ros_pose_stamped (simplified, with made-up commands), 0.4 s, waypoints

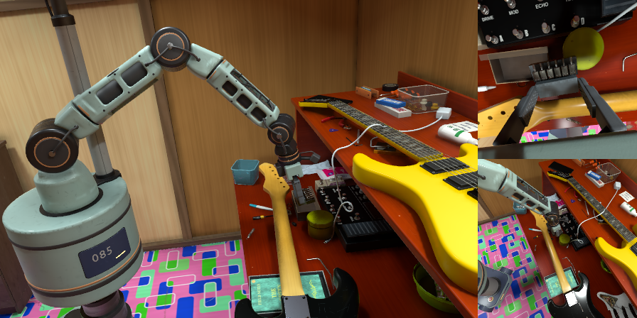R 477 499 113, 12 15 -98, 71 -70 -1, 64. Camera 1030 -352 704, -62 67 -41, 76 65 -10
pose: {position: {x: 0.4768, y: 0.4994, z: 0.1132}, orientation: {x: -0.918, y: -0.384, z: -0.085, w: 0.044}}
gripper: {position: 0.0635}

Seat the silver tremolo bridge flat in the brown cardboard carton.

pose: {position: {x: 0.4425, y: 0.5669, z: 0.0741}, orientation: {x: -0.937, y: -0.349, z: -0.008, w: 0.005}}
gripper: {position: 0.0535}
